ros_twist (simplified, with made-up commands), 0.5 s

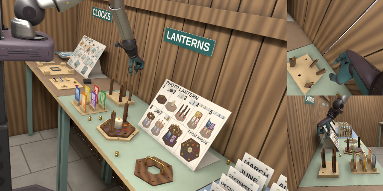R 657 131 215, 3 2 -100, 88 48 3, 21, tips 15 22 124, 15 72 126, 6 43 74, -10 40 66, -21 39 60. Base. Camera -48 -1110 646, 51 78 -37, 86 -48 16

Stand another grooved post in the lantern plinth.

twist: {linear: {x: 0.004, y: 0.005, z: -0.137}, angular: {x: 0.00, y: -0.01, z: 0.10}}
gripper: {position: 0.021}
thumb: {thumb_x: 0.000, thumb_y: 0.000, thumb_z: 0.000}
index: {index_x: 0.000, index_y: 0.000, index_z: 0.000}
middle: {middle_x: 0.000, middle_y: 0.000, middle_z: 0.000}
ring: {ring_x: 0.000, ring_y: 0.000, ring_z: 0.000}
little: {little_x: 0.000, little_y: 0.000, little_z: 0.000}
cmd_vel: {linear: {x: 0.000, y: 0.000}, angular: {z: 0.000}}
